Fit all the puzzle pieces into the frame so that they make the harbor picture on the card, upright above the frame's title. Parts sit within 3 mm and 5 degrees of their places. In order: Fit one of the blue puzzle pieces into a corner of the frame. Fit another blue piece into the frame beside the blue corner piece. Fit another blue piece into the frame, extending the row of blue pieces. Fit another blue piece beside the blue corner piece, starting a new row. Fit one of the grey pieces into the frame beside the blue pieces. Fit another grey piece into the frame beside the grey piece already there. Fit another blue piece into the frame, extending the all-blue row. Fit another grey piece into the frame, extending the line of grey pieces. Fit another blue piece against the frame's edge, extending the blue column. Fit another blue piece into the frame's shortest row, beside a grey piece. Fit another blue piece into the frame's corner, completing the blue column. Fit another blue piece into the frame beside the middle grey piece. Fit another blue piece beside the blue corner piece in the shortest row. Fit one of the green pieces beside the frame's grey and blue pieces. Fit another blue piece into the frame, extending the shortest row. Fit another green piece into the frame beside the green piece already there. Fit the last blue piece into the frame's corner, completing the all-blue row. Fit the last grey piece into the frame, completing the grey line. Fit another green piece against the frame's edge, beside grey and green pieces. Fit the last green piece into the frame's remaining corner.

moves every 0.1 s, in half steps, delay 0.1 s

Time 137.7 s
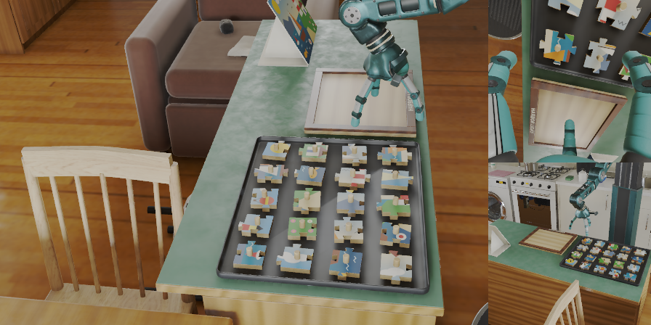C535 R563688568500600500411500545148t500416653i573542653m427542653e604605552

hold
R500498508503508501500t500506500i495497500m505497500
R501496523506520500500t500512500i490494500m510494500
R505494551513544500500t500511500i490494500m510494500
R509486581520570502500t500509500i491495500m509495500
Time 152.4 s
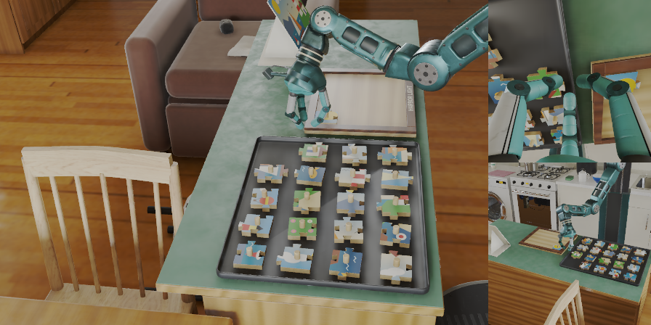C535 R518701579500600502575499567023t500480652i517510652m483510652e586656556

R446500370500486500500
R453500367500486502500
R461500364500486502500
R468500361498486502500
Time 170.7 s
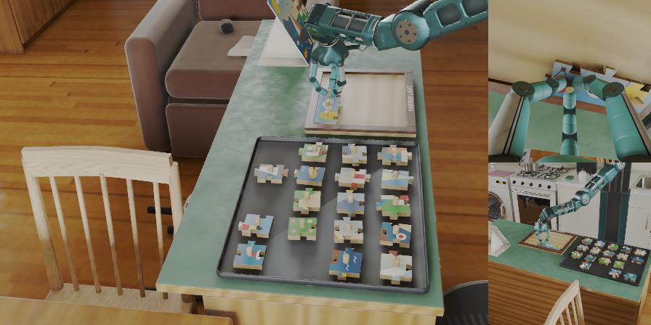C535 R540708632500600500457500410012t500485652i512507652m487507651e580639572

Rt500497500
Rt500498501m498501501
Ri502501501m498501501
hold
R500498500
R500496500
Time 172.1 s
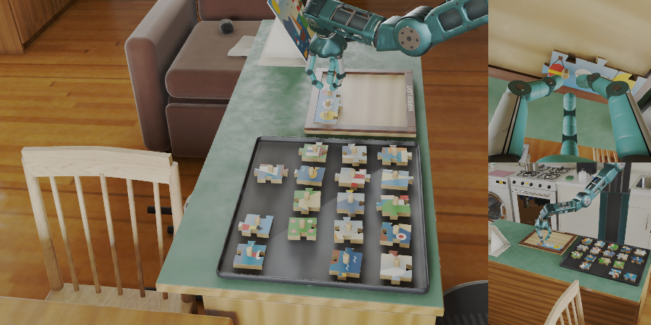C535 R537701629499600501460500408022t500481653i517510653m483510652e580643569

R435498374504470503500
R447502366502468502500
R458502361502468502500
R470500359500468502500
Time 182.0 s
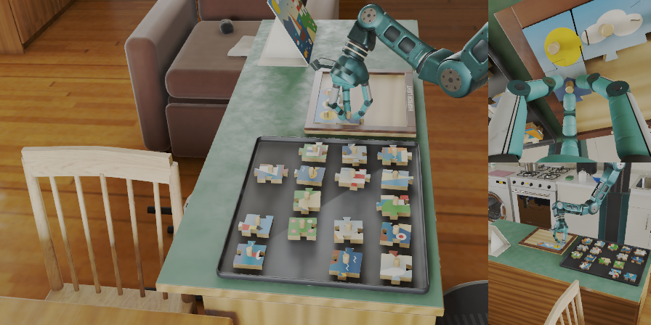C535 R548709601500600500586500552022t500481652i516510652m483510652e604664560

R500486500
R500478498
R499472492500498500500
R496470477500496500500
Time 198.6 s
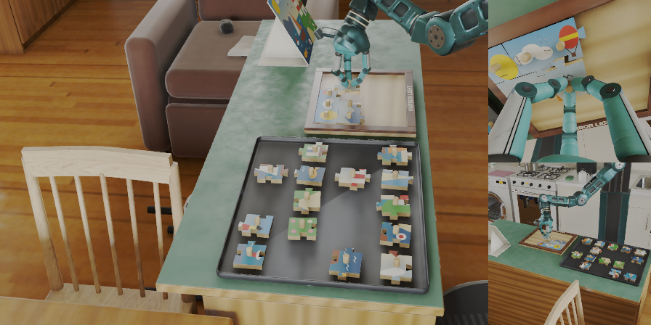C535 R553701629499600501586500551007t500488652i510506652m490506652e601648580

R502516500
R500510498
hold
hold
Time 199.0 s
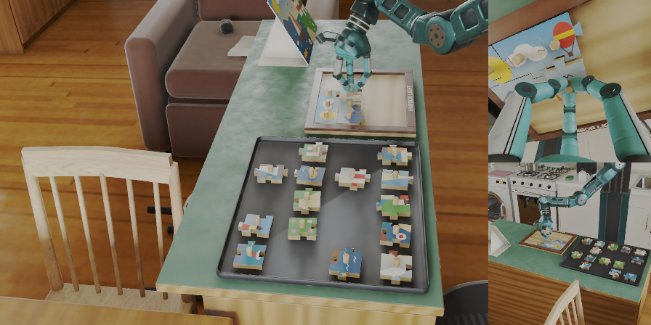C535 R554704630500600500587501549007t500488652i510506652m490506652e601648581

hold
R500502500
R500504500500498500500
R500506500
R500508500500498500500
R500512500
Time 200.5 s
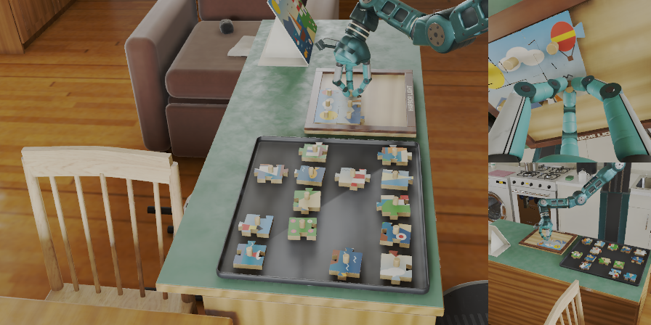C535 R554709630500600500586500550008t500487652i510506652m490506652e601647581

Rt500503499i497498499m503498499
Rt500499500i501500500m499500500
hold
Rt500498500i502501500m499501500
Rt500498500i502501500m498501500
Rt500496500i504502500m496502500
hold
Rt500499500
hold
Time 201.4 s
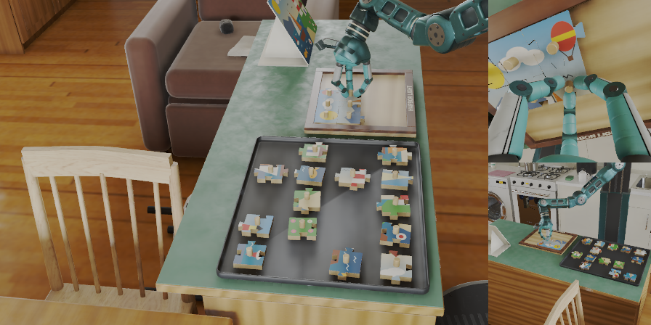C535 R554709630500600500586500550017t500482652i514508652m486508652e601647581

hold
R500498500
hold
R500496500t500499500i501501500m499501500
R500496500t500498500
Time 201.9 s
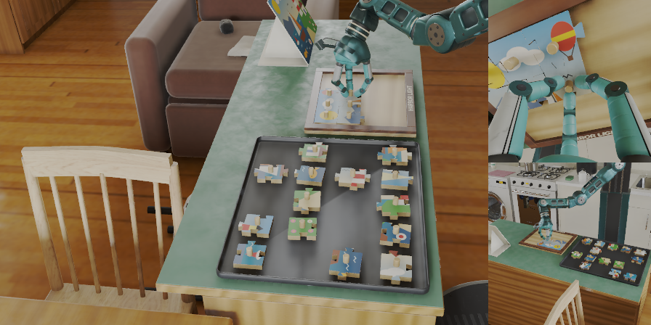C535 R554708630500600500586500550018t500483652i515509652m485509652e601647581

R500488500i502501500m498501500
R500480500
R495472495500498500500
R484468489500496500500
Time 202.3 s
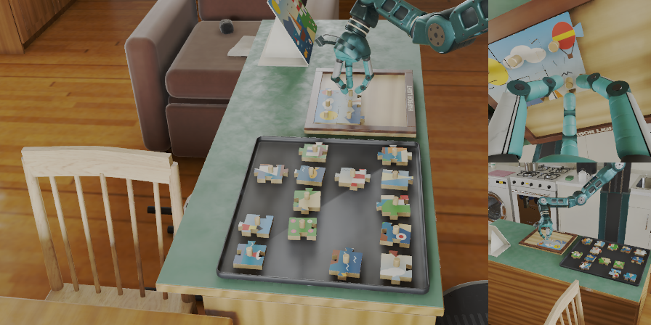C535 R554705630500600500586500550022t500481652i517510652m483510652e601648581

R449472467502490500500
R413478439504482501500t500499501
R388486415504476501500
R382490402502476502500
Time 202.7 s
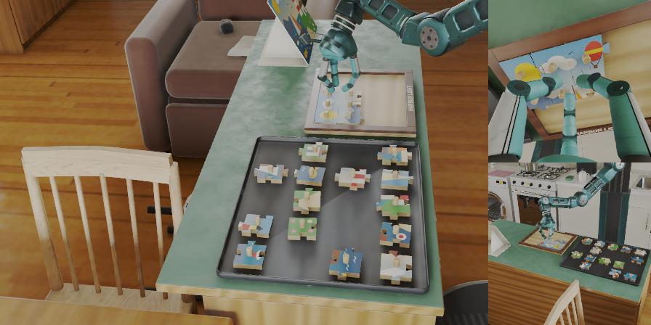C535 R541700621499600502581500559023t500480652i517510652m483510652e596647578

R384490390502474502500
R391490385501474504500
R400490379501474504500
R407490374500474502500
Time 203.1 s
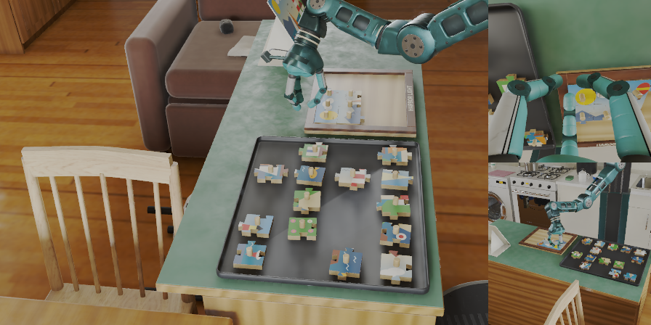C535 R517698598497600503569500573023t500480653i517510652m483510652e582646568

R416490367500474502500
R423490362500476502500
R434490358500476502500
R442488355498476500500
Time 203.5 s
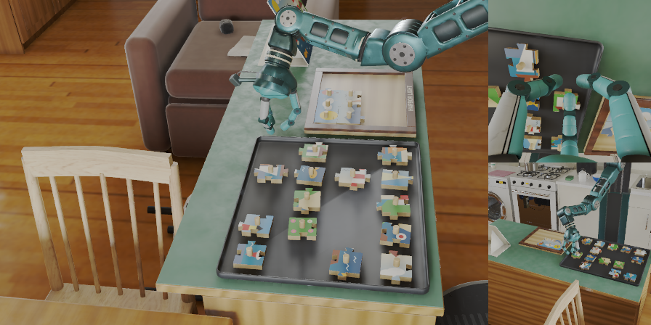C535 R499696569496600503554500584023t500480653i517510652m483510652e571643555

R451490352498476500500
R458490347498476500500
R470492345498474498500
R480488347498476498500
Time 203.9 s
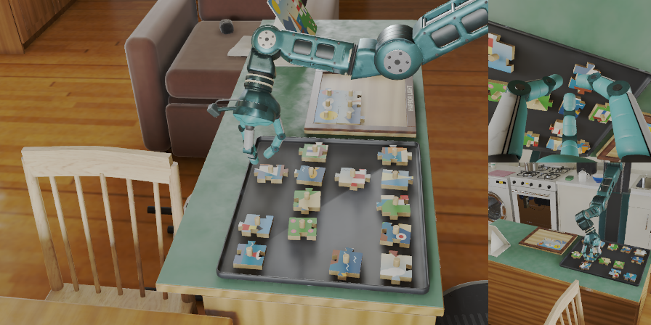C535 R489694537497600501538500593023t500480653i517510652m483510652e563639541

R490490359499478496500
R497492378499482496500
R502496415498486498500
R503498454498492500500
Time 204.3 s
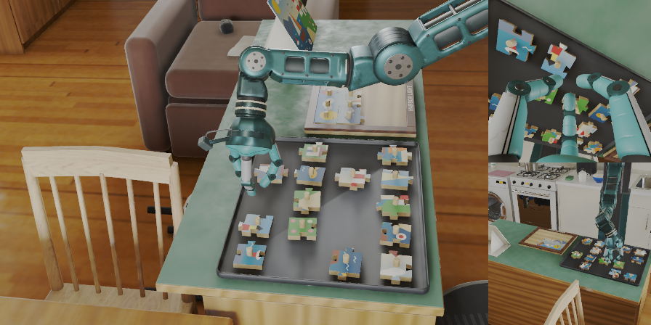C535 R487692508500600501523499597023t500480653i517510652m483510652e558634526

R501498484
R501498496
hold
hold
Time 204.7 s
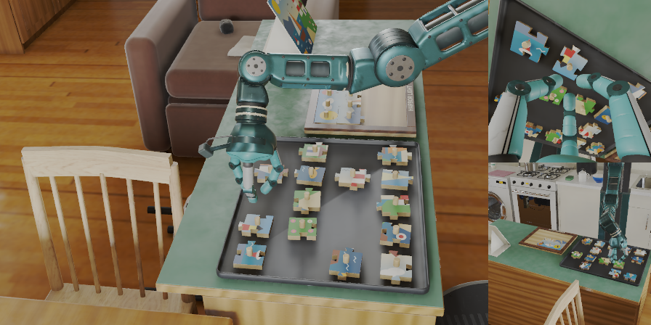C535 R487692504500600500521500598023t500480653i517510652m483510652e557633523

hold
R500508500e498504500
R500524502e498518500
R500540502e498530500
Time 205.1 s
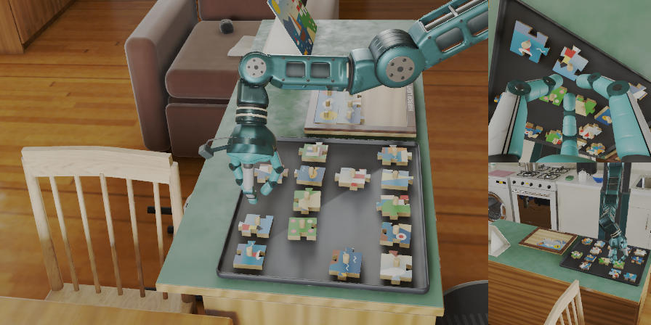C535 R488693504500600500521500598023t500480653i517510652m483510652e557634523

R500546500e498534500
R500538500e498532500
R500530500e498532500
R500524500500500500500e498534500
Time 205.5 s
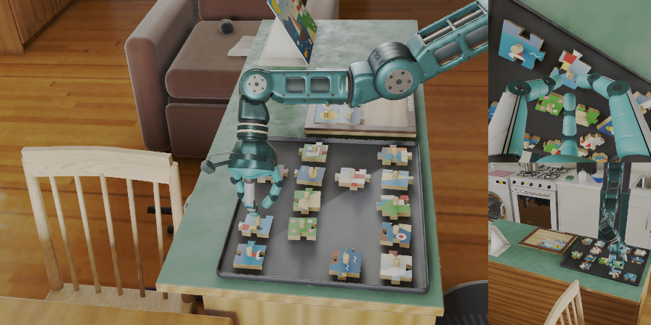C535 R487702504500600500521500598023t500480653i517510652m483510652e557640523

R500514500e498528500
hold
hold
hold
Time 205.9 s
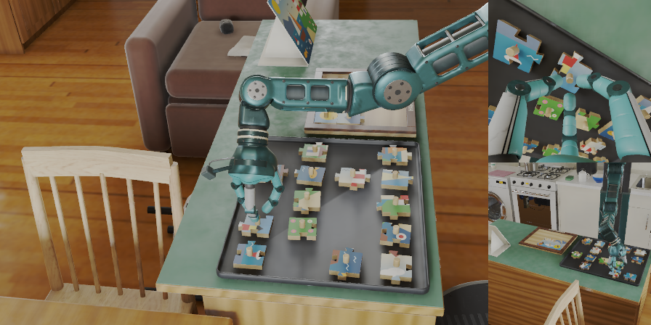C535 R487704504500600500521500598023t500480653i517510652m483510652e557646523

hold
R500514500
R500526502t500503500i498499500m502499500
R500530500t500504499i496498499m503498499
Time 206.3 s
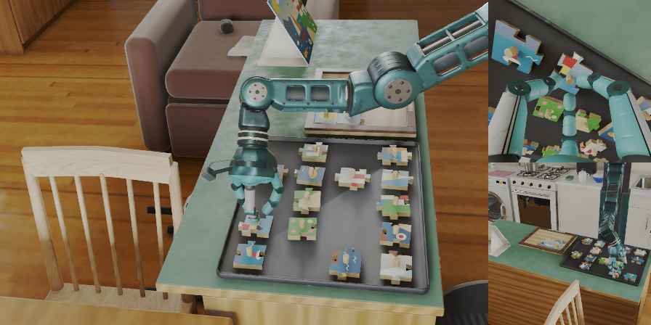C535 R487706504500600500521500598023t500480653i517510652m483510652e557645523

R500524500t500503500i498499500m501499500
R502514500t500505500i496498500m504498500
hold
Rt500505500i496498500m504498500
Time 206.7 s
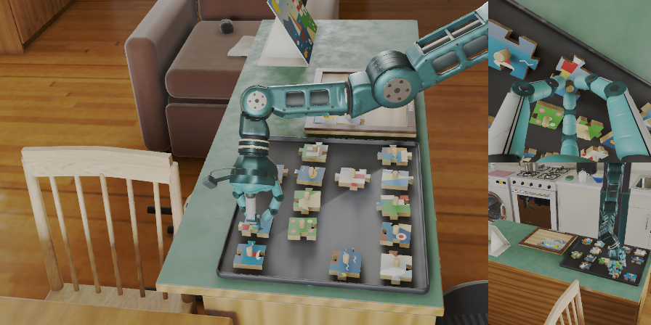C535 R488710504500600500521500598015t500485653i514508652m486508652e557645523

Rt500501500i499500500m501500500
Rt500504498i495497498m504497498
Rt500506497i492496496m507496496
Rt500504498i495497498m504498498
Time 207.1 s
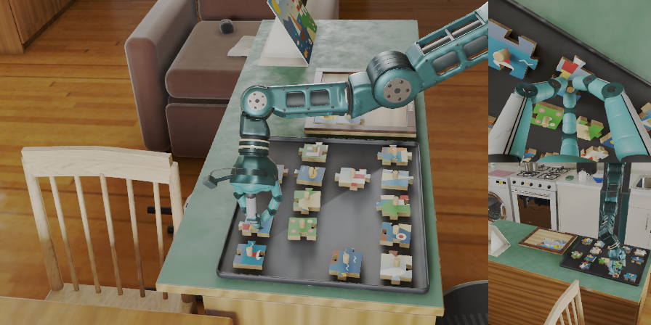C535 R488710505500600500521500598009t500488652i512507652m489507652e557645523

R500498500t500504498i495497497m504498498
R500486500t500505498i494497497m505497498
R500470500t500505497i493496496m506497497
R499456506499496504500
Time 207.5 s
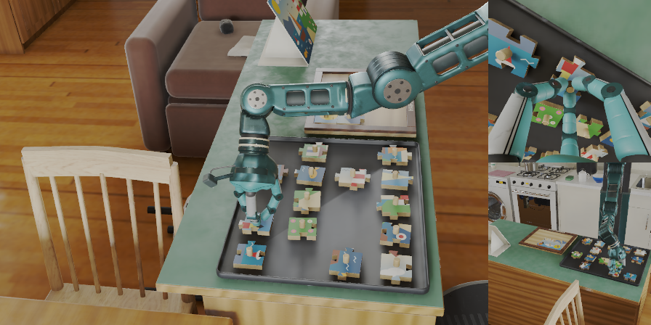C535 R488708505500600500521500598008t500488652i511506652m489506652e557645523

R501448518500490510500
R506454550501472529500m506496496
R509468581505454545500t500507497i492495495m508496495
R513480605515444555500i491495495
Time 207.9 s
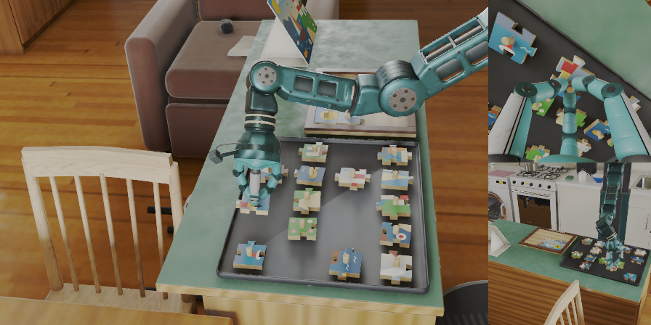C535 R488699511485599500506501600008t500488652i511506652m489506651e561651526

R514486616527440559500m508495496
R515492618542440555500
R518494616553442549500
R520496617562446540500
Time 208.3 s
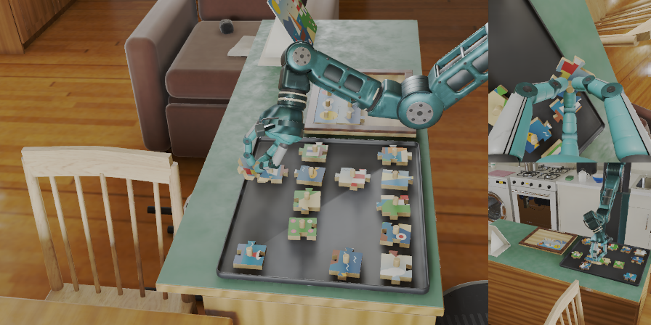C535 R490695536445583505468473591007t500489652i511506652m489506651e574666535

R523500619570452532500
R527500620578456519500
R531500621582458505500
R535500619581462491500
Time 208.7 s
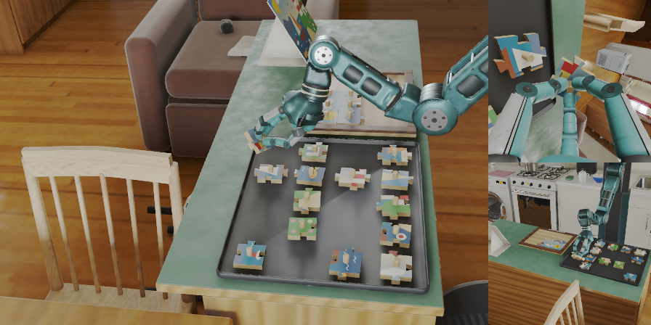C535 R495695562425564520451428549007t500489652i511506652m489506651e585673540

R540502618580464480500
R544500616576464468500
R548498615570464455500
R551496613560462445500
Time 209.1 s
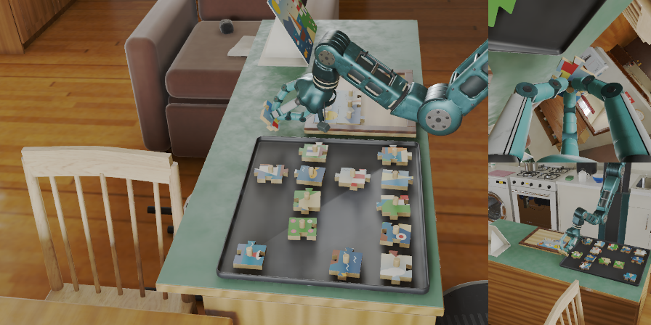C535 R504695587428561533433427490007t500489652i511506652m489506651e588675542

R553496612553458438500
R557500610541454434500
R559500609530450430500
R562502607517444430500
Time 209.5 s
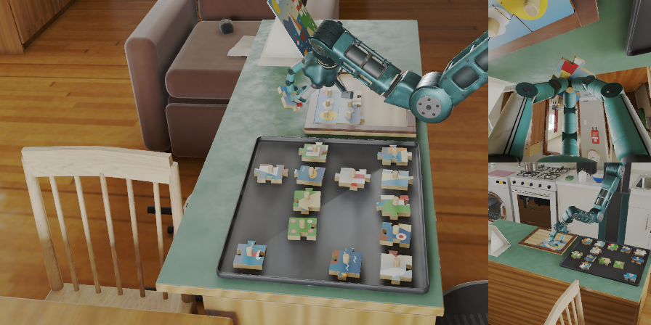C535 R517695611449578536420472447007t500489652i511506652m489506651e586671549

R564504606507440430500
R566508604494436434500
R567510602486434439500
R560512593478438450500
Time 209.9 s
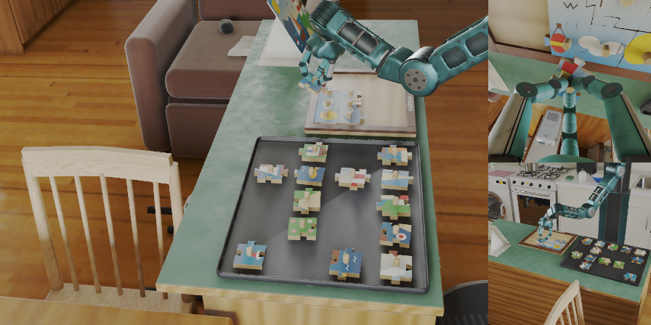C535 R532697632479596520448506415007t500489652i511506652m489506651e583663563

R550514577475446464500
R534516552481464479500
R520520528489480490500
R507520509497490495500
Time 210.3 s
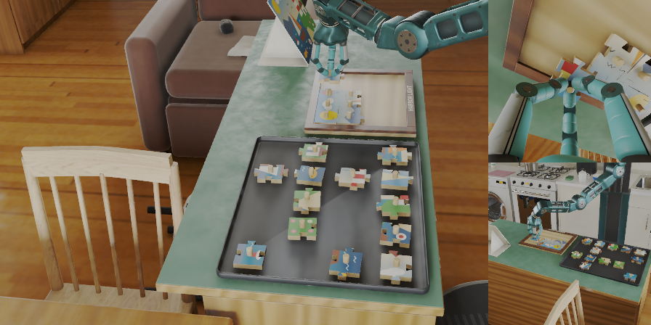C535 R542701646499600501480501402007t500489652i511506652m489506651e583648579

R500516502
R498510500
hold
hold
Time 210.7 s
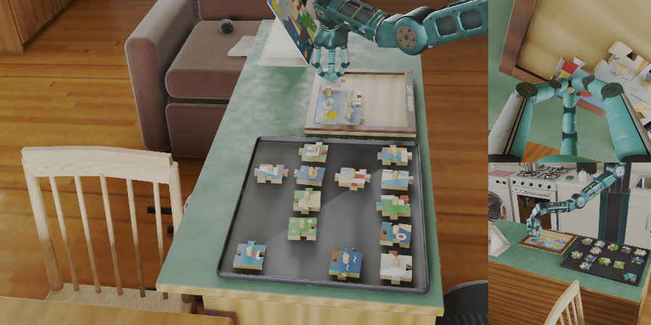C535 R542704647500600500483500402007t500489652i511506652m489506651e583646580

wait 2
R500500498500502500500
R500502498500504500500
R500506500
R500510500
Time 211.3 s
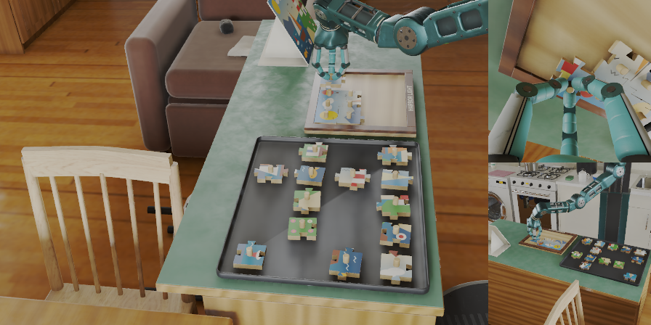C535 R542704647500600500481500402007t500489652i511506652m489506651e583646580

R500510500
R500512500
R500512500
R500510500i491494495m508494496
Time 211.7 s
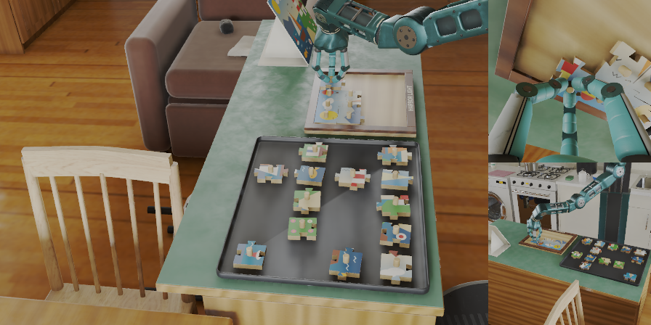C535 R542706647500600500481500402007t500489652i511506652m489506651e583646580

R500510500
R498508500
hold
hold
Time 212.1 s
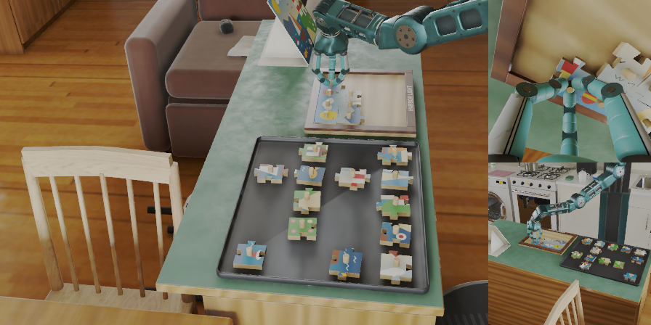C535 R542709647500600500481500402007t500489652i511506652m490506652e583646580

Ri491494494m508494495
Ri492494495m507494495
Rt500503499i496497498m504497498
Rt500499500i500500501m500500501
R502500500i501501500m499501500
Rt500498500i501501500m499501500
Rt500498499i502501499m498501499
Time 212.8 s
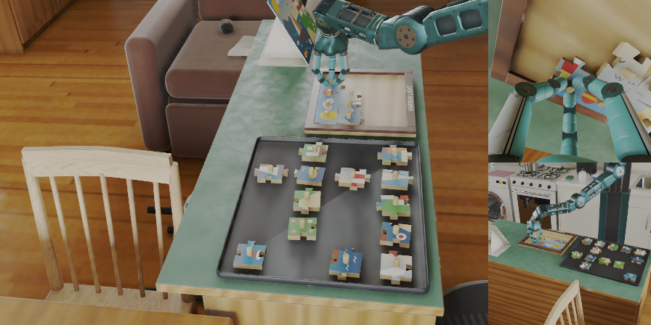C535 R542708647500600500481500402010t500487652i512507652m488507652e582646580

Rt500497500i503502500m497502500
Rt500495500i504502500m496503500
hold
hold
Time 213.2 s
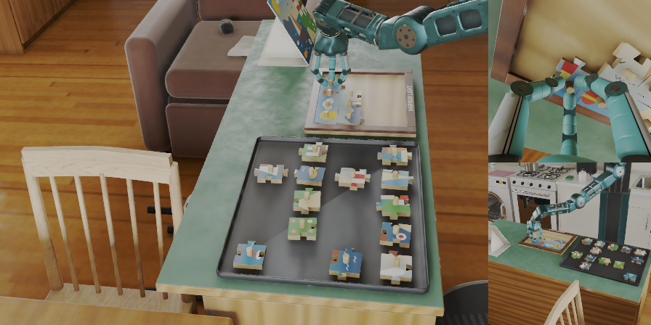C535 R542709647500600500481500402018t500483652i515509652m485509652e583646580

Ri501501501m499501501
Rt500499501
R498498500
R500496500t500499500
R500496500
R500490500
